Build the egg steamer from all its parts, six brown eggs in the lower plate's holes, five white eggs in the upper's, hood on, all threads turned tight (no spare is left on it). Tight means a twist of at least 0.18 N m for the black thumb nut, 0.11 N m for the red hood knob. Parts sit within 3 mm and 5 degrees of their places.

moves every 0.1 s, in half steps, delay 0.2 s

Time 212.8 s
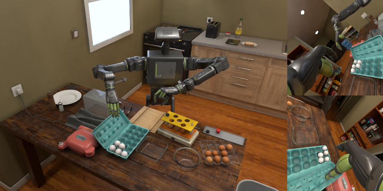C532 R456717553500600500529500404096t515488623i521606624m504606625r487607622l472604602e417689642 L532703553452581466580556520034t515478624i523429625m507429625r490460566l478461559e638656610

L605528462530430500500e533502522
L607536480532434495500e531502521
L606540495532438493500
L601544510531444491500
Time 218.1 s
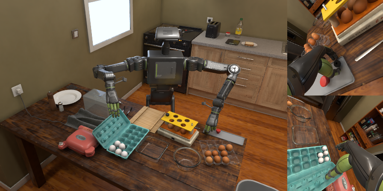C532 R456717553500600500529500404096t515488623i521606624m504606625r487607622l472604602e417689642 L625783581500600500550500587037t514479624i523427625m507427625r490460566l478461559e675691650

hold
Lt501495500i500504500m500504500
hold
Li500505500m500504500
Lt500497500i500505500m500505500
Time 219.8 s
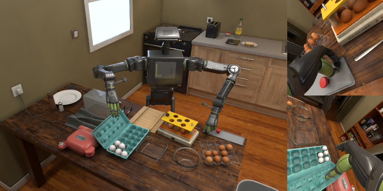C532 R456717553500600500529500404096t515488623i521606624m504606625r487607622l472604602e417689642 L624783581500600500550500587023t515473624i523435625m506434625r490459561l479460555e675691650

Lt501487496i500505499m500506498r500499498l500500499
Lt501486496i499506499m500507498l500499498
Lt502485496m500508498r500499498
L501494502
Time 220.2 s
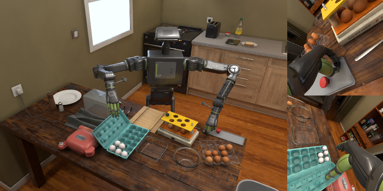C532 R456717553500600500529500404096t515488623i521606624m504606625r487607622l472604602e417690642 L625783581500600500550500587022t515472624i524436625m506434625r490458559l478459553e675691650

L501482502t502483495i499507498m499509497r499499498l500500499
L500458500
L500428500
L499406503
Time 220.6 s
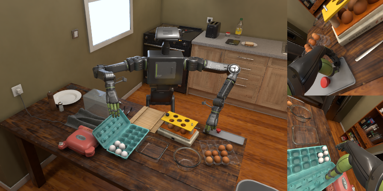C532 R456717553500600500529500404096t515488623i521606624m504606625r487607622l472604602e417690642 L625779581500600500550500587021t515470624i524435626m506434626r490457557l478459552e676689652

L499394504i499510497r500500499l500499499
L496394499500494500500
L490400495500484500500
L485418493500474500500
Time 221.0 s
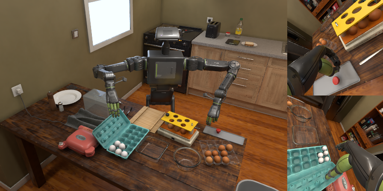C532 R456717553500600500529500404096t515488623i521606624m504606625r487607622l472604602e417689642 L624755581500600500547500588019t515470624i524435625m506437625r490457556l478458551e678686661

L480444490500466500500
L476466491500464500500
L476478491500462500500
L478486491500462500500
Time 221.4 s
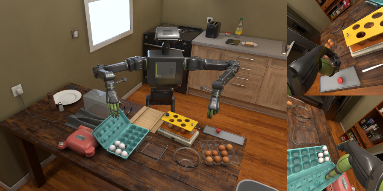C532 R456717553500600500529500404096t515488623i521606624m504606625r487607622l472604602e417690642 L620744579500600500527500596019t515470624i524435625m506437625r490457556l478458551e677684659

L478492491500462500500
L478496491500462500500
L477498489500462500500
L476498491500462500500
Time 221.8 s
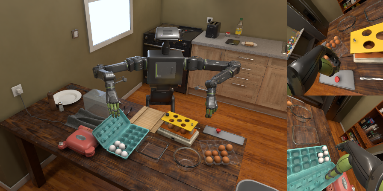C532 R456717553500600500529500404096t515488623i521606624m504606625r487607622l472604602e417689642 L615743576500600500495500600019t515470624i524435625m506437625r490457556l478458551e675683649

L476498491500462500500e472486438
L478496491500464500500
L478496491500462500500
L478498491500462500500
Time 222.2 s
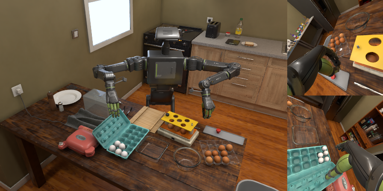C532 R456717553500600500529500404096t515488623i521606624m504606625r487607622l472604602e417689642 L610742574500600500471500596019t515470624i524435625m506437625r490457556l478458551e669680636

L478498491500464500500
L478498491500462500500
L478498491500462500500e451484445
L478498491500462500500e448480448
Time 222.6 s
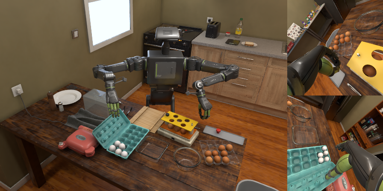C532 R456717553500600500529500404096t515488623i521606624m504606625r487607622l472604602e417689642 L605742572500600500445500584019t515470624i524435625m506437625r490457556l478458551e661680623

L478496491500464500500e450490454
L478496493500464500500
L480496490500462500500
L480500490500462500500e453498463
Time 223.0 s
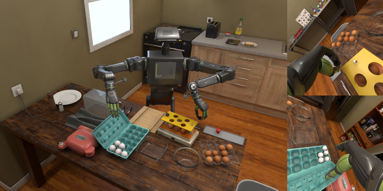C532 R456717553500600500529500404096t515488623i521606624m504606625r487607622l472604602e417690642 L600742569500600500424500565019t515470624i524435625m506437625r490457556l478458551e651678613

L478498491500464500500e443478465
L478496491500464500500e443466469
L478496493500464500500e444472473
L480496490500462500500t503484496i498511497e445474477
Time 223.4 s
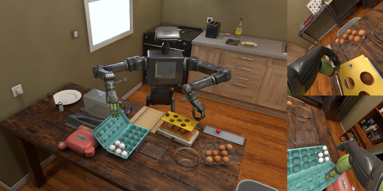C532 R456717553500600500529500404096t515488623i521606624m504606625r487607622l472604602e417690642 L595742567500600500409500542019t515470624i524435625m506437625r490457556l478458551e639674606

L480498490500462500500e446482478
L480498492500464500500e449486482
L480498492500464500500m501505498e450486483
L485504493500472500500e457490487
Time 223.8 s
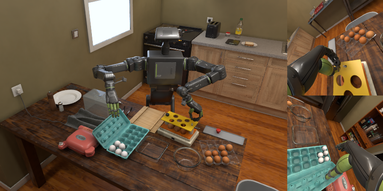C532 R456717553500600500529500404096t515488623i521606624m504606625r487607622l472604602e417690642 L590742564500600500401500511019t516470624i524435625m506437625r490457556l478458551e628670601

L492514496500484500500
L498518501500494500500
hold
Lt500484495
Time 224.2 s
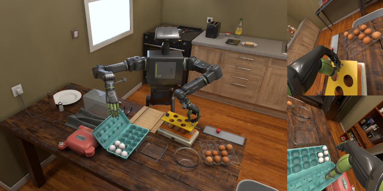C532 R456717553500600500529500404096t515488623i521606624m504606625r487607622l472604602e417690642 L588744563500600500400500500019t516471624i524435625m507437625r490457556l478458551e622669599

hold
hold
hold
hold
